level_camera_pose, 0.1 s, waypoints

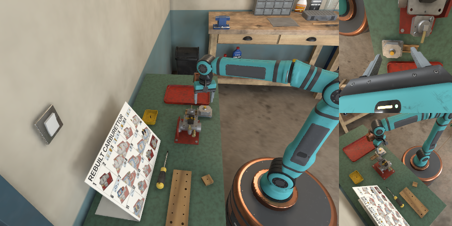R 161 743 932, 0 100 -1, -99 0 -10, 80. Camera 871, -3 66 75, 100 4 0
R540686483500600499401500490080

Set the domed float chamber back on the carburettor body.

R544696489500600500401500516080
